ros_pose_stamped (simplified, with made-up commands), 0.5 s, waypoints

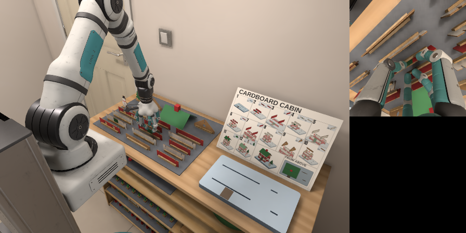R 520 110 863, 0 -1 -100, 100 -8 0, 20, tips 0 -16 147, 41 -13 147, 11 15 147, -11 15 147, -41 -13 147. Base. Camera -161 -499 1577, 67 45 -59, 55 -84 -1
pose: {position: {x: 0.5203, y: 0.1105, z: 0.8633}, orientation: {x: 0.734, y: 0.679, z: -0.002, w: 0.002}}
gripper: {position: 0.0197}
thumb: {thumb_x: 0.0000, thumb_y: -0.0165, thumb_z: 0.1468}
index: {index_x: 0.0407, index_y: -0.0133, index_z: 0.1466}
middle: {middle_x: 0.0109, middle_y: 0.0150, middle_z: 0.1466}
ring: {ring_x: -0.0109, ring_y: 0.0150, ring_z: 0.1466}
little: {little_x: -0.0407, little_y: -0.0133, little_z: 0.1466}
base: {forward: 0.0000, left: 0.0000, turn_left: 0.000}

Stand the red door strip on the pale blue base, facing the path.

pose: {position: {x: 0.5194, y: 0.1094, z: 0.8419}, orientation: {x: 0.734, y: 0.679, z: 0.002, w: -0.002}}
gripper: {position: 0.0195}
thumb: {thumb_x: 0.0000, thumb_y: -0.0163, thumb_z: 0.1468}
index: {index_x: 0.0404, index_y: -0.0133, index_z: 0.1465}
middle: {middle_x: 0.0105, middle_y: 0.0151, middle_z: 0.1463}
ring: {ring_x: -0.0105, ring_y: 0.0151, ring_z: 0.1463}
little: {little_x: -0.0404, little_y: -0.0133, little_z: 0.1465}
base: {forward: -0.0002, left: 0.0000, turn_left: 0.000}
